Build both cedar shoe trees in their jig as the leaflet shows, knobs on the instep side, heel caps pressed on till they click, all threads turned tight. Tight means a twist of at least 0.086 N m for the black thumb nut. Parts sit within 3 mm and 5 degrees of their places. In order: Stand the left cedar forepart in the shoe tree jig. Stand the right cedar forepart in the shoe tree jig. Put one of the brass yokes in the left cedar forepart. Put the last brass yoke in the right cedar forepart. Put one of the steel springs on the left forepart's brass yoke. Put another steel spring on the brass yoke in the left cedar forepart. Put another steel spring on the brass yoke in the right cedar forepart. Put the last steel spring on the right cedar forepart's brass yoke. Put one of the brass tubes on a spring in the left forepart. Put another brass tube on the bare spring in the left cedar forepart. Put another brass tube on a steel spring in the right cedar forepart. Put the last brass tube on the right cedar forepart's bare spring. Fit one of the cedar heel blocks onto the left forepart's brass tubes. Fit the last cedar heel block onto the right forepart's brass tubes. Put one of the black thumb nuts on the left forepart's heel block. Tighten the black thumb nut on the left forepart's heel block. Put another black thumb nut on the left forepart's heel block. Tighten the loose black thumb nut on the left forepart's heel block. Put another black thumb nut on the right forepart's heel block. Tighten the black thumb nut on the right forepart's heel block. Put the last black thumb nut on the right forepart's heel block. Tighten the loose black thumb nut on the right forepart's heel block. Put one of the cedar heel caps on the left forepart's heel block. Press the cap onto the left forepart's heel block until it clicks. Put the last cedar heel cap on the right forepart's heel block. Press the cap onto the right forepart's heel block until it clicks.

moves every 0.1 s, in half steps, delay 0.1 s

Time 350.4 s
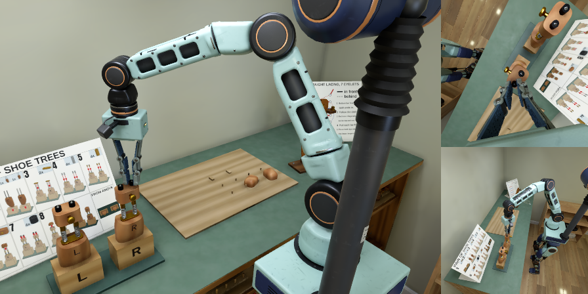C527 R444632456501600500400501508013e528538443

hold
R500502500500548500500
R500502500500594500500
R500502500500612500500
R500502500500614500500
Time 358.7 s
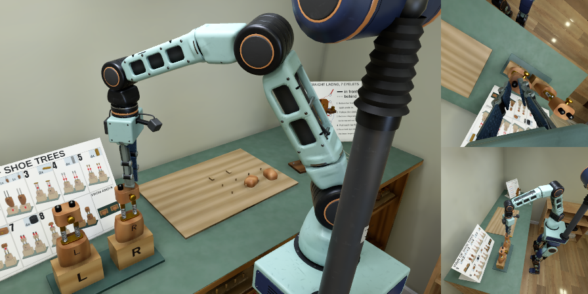C527 R444632456500600500492500400021e521536420

R500488500500410500500
R500490500500392500500
R500496500500388500500
R500498500500386500500
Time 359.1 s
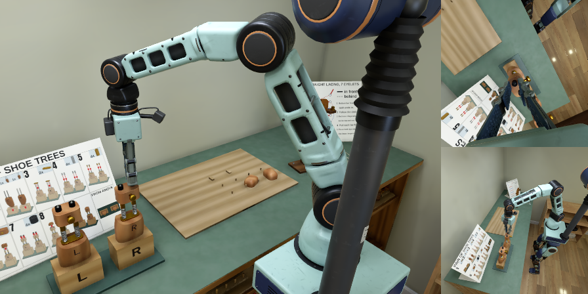C527 R444630456500600500555500417021e522535423

R500500500500386500500
R500500500499388502500
R500500500499388502500
R500500500500388503500
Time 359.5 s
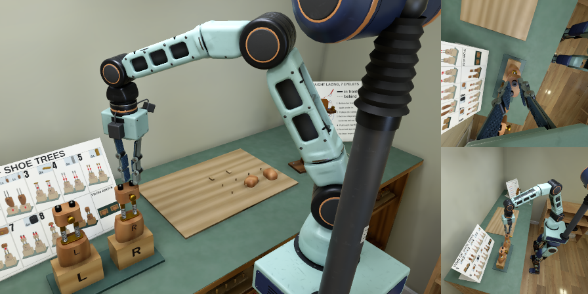C527 R444630456500600500599500488020e524535427

R500500500502390501500
R500500500500388500500
R500500500500388500500
R500500500500388500500
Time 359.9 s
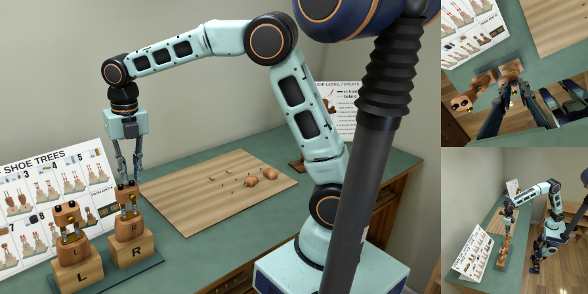C527 R444630456500600500581500558020e525535430

R500500500500388500500
R500502500500388500500
R500500500500388500500
R500500500500386500500
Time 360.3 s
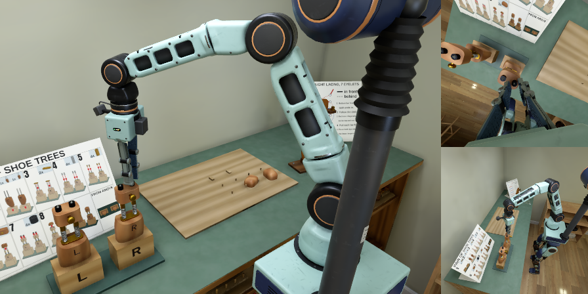C527 R444630456500600500499500600021e526535435

R500500500499386502500
R500502500499388502500
R500504500502386501500
R500508500502388501500
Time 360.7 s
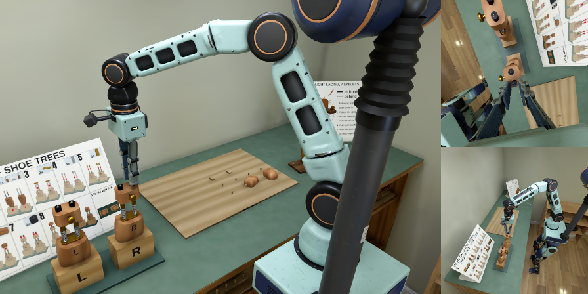C527 R444630456500600500423500564020e527536439

R500510500500396500491
R502508501500436500500
R500502500500478500500
hold
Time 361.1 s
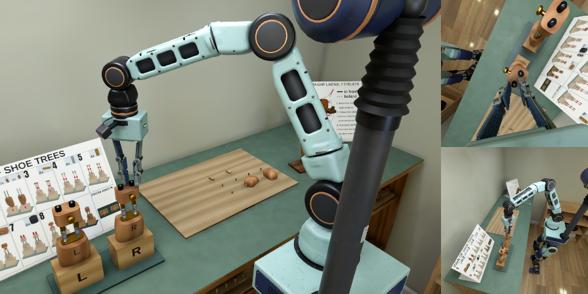C527 R444632456500600500400500509021e528537442

hold
hold
hold
hold
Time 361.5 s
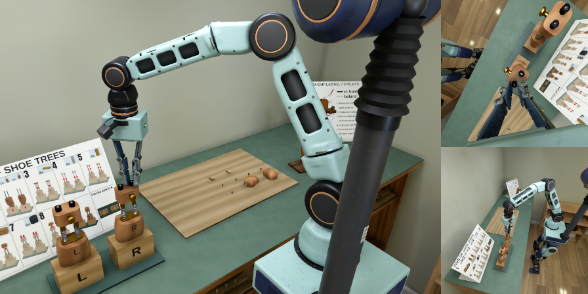C527 R444632456500600500400500508014e528537442

R500500500500500500497
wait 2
R500500500500548500500
R500502500500594500500
R501502498500610500500
R500502500498612499500
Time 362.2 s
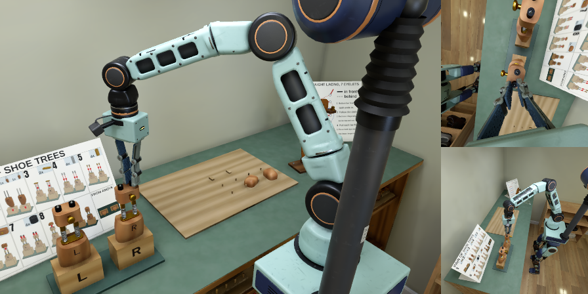C527 R444632456500600500420500560014e527536439

R500502500498614499500
R500502500500614500500
R500502500501612498500
R500502500500612497500
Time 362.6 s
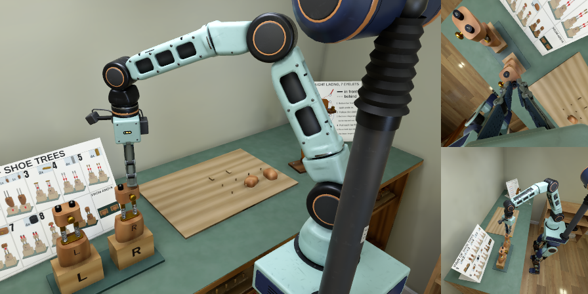C527 R444632456500600500493500600014e526536434

R500502500498614499500
R500502500500614500500
R500502500500612500500
R500502500500614500500
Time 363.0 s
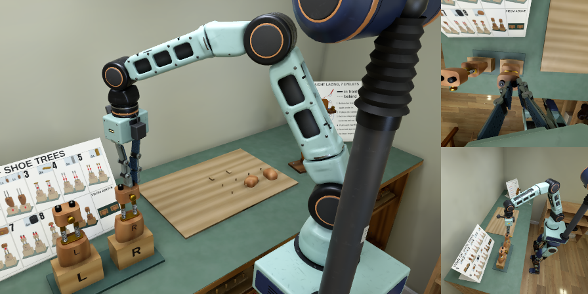C527 R444632456500600500563500578014e525535431

R500502500501614498500
R499502502500612497500
R499502502498612499500
R500502500500612500500
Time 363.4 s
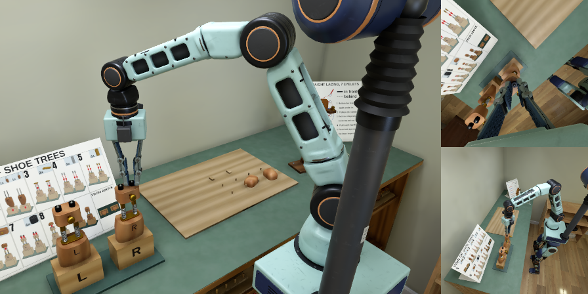C527 R444632456500600500600500492014e523535427

R500502500500614500500
R500502500500612500500
R500502500501612498500
R500502500501612498500
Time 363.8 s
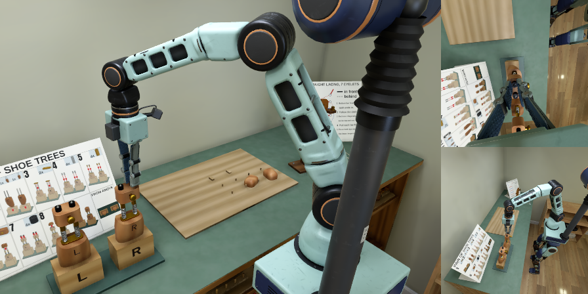C527 R444632456500600500560500420014e522535423

R500502500500614500500
R499502502500604500507
R499502502498566499500
hold
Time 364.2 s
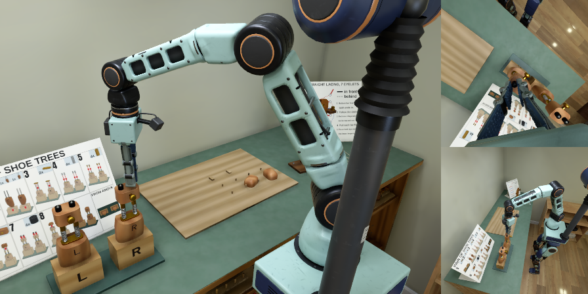C527 R444632456500600500496500400017e521536420

R500500500
R501498498502492501500
R498492499502456501500
R500486500500418500500
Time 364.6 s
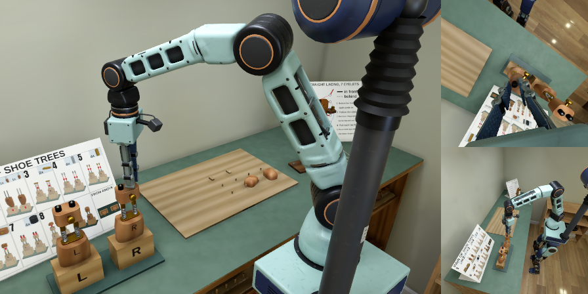C527 R444632456500600500505500400021e521536420

R500490503500400500500
R500496500500396500500
R498500499500396500500
R498500499499396502500
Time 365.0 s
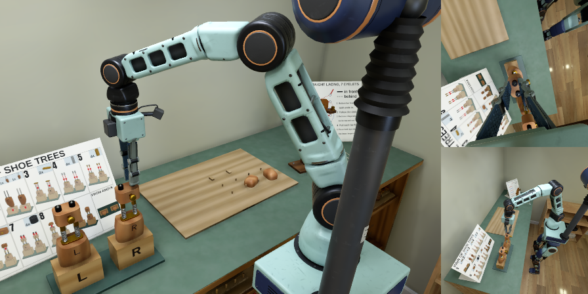C527 R444630456500600500573500432021e522535424

R500500500499396502500
R502500501502398501500
R500500500502398501500
R500500500500396500500
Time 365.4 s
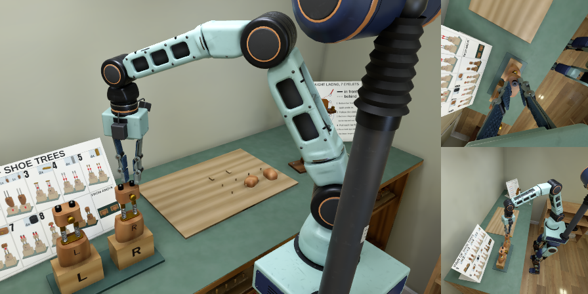C527 R444630456500600501600500504021e524535427

R500500500500396500500
R500502500500396500500
R500502500500398500500
R500504500500398500500
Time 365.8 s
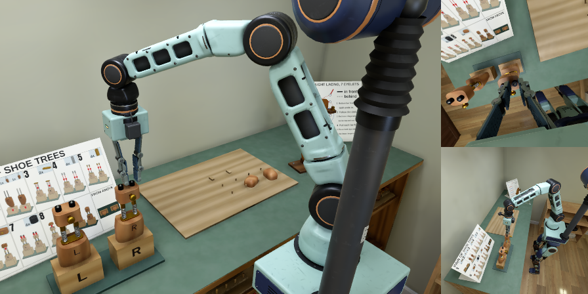C527 R444631456500600500567500574021e525535430

R500508500500398500500
R501510498500406500479
R501510498500440500500
R500504500500478500500
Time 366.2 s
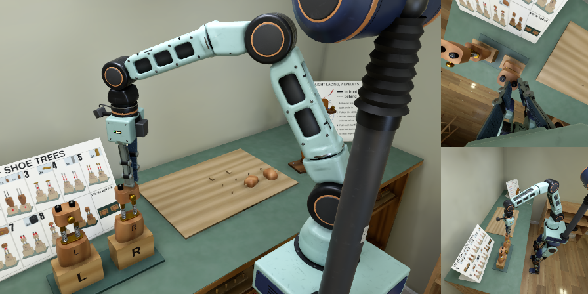C527 R444632456500600500512500599015e525535433

hold
hold
hold
R500500500500536500500
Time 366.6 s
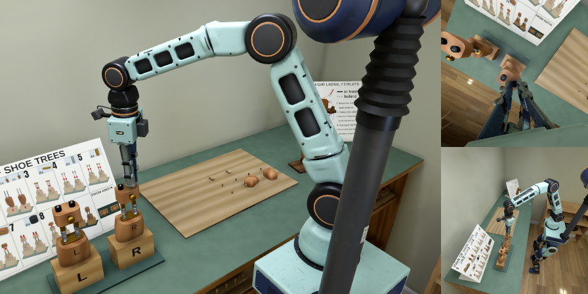C527 R444632456500600500508500600014e525536434

R500500500500570500500
R500500500500582500500
R500502500500584500500
R500502500500582500500
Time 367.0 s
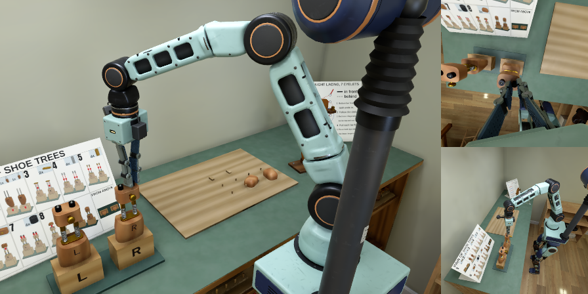C527 R444632456500600500561500579014e525535431

R500502500498582499500
R500502500498584499500
R500500500501582498500
R500500500501582498500
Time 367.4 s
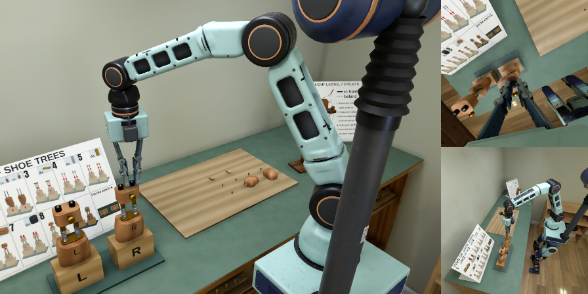C527 R444632456500600500596500528014e524535428

R500500500500584500500
R500500500500582500500
R500500500498578499500
R500500500498560499500
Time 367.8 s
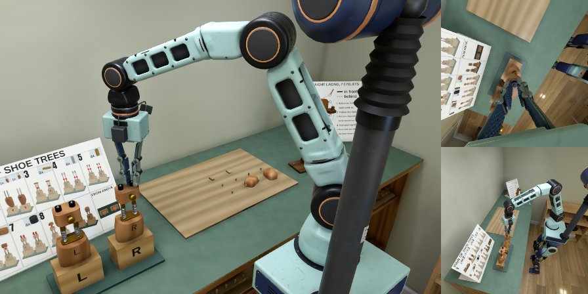C527 R444632456500600500595500468014e523535426

R500500500500540500500
R500500500501528498500
R500500500500528500500
R500500500500528500500
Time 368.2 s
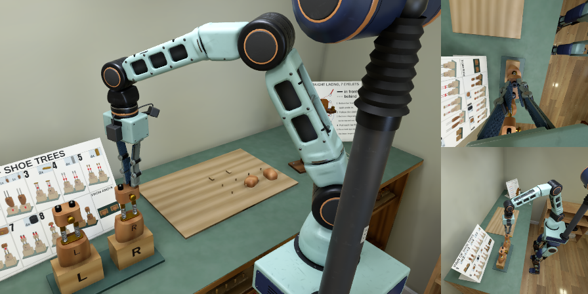C527 R444632456500600500583500444013e522535424

R500500500500530500500
R500500500500550500500
R500500500500572500500
R500500500501580498500
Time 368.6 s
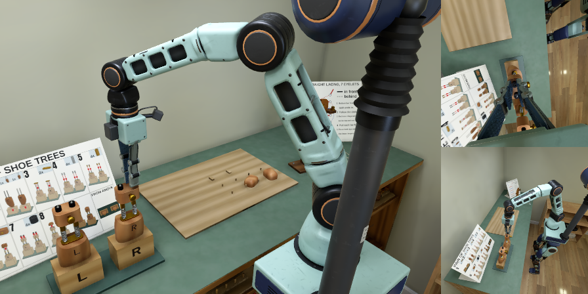C527 R444632456500600500556500417013e522535423

R500500500500480500500
hold
hold
hold
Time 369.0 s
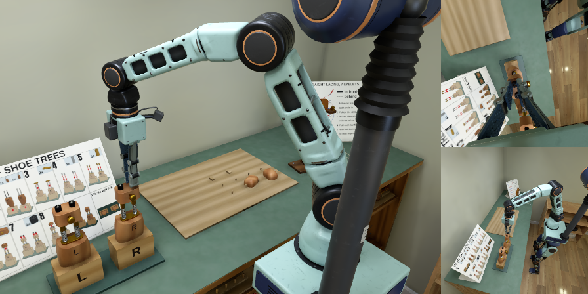C527 R444632456500600500563500422013e522535423

hold
R500500500500506500500
R500500500500512500500
R500500500500514500500
R500500500500512500500
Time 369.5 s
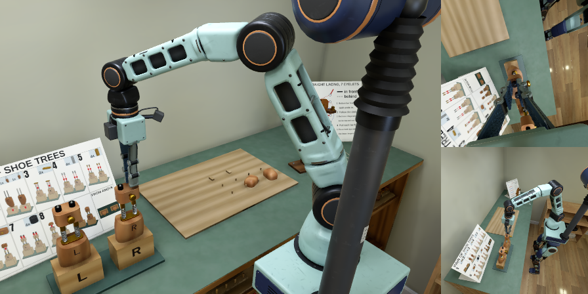C527 R444632456500600500559500419013e522535423

R500500500500508500500
hold
hold
R500500500500502500510
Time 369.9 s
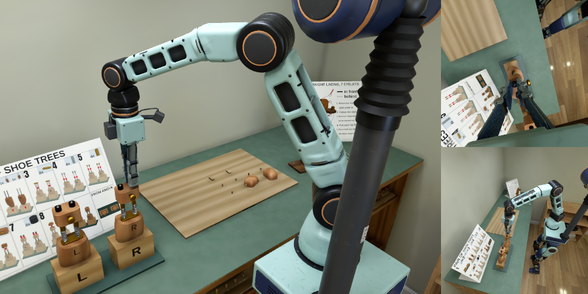C527 R444632456500600500556500417013e522535423

R500500500500502500508
hold
hold
R500494500
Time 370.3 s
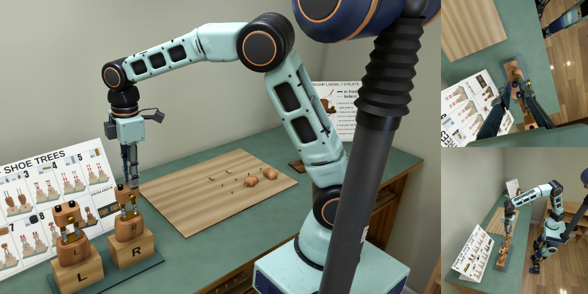C527 R444632456500600500555500416021e522535423

R500482500
R505470504500500500538
R513462512
R528472530500498500500
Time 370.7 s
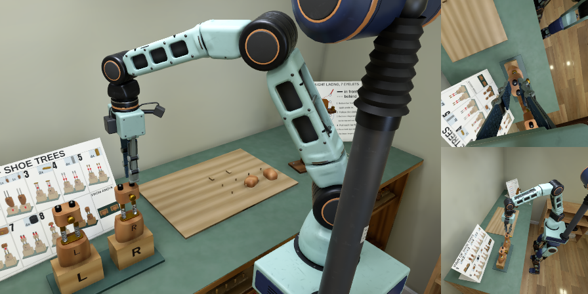C527 R446626457500600500555500416029e524534423

R544492552
R561516569500496500500
R571534579500494500500
R578544586500492500500
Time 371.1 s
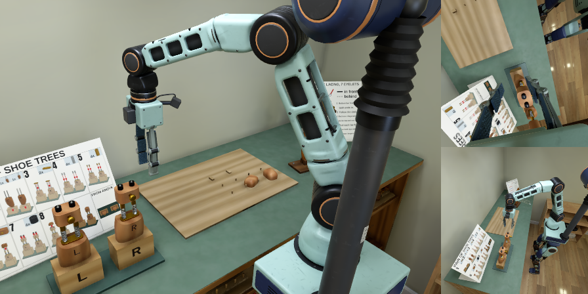C527 R458629471499600500557501418059e529532426

R580546588500488500500
R578544587501488498500
R580546588501488498500
R578546587500486500500
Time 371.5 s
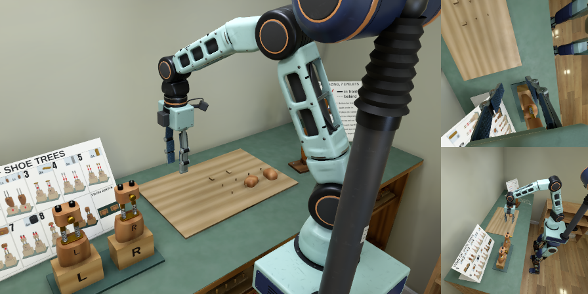C527 R475639490500600500565500424059e532532433

R578548587500486500500
R576546585503486500500
R578546587503486500500
R576546585500488500500
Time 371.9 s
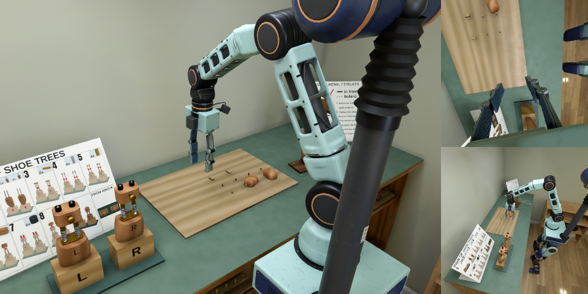C527 R491648507500600500572500430059e532535441

R578548587500488500500
R576548585503486500500
R578550586503486500500
R576548585503488500500
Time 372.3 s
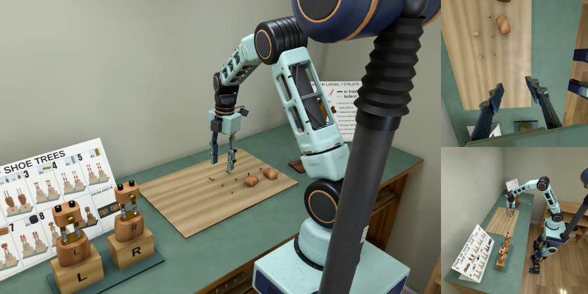C527 R510660528500600499579500439059e534543459

R578550587503488500500
R575552584503490500500
R575554584502492501500
R566552575
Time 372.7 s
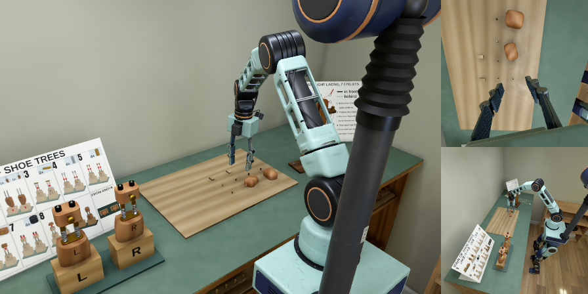C527 R527672547500600499584500446059e539554475

R557548561503498500500
R538538543503498500500
R521528525
R509518511
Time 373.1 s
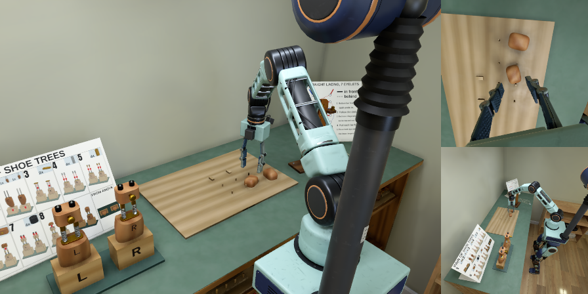C527 R536681557500600499585500447059e543563484

R502506504
hold
R500500500
hold
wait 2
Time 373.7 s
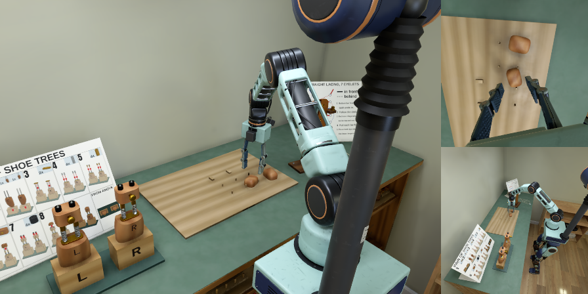C527 R537681558500600500585500447059e543564484

R500512500
R499526502
R499548502500502500500
R499560502
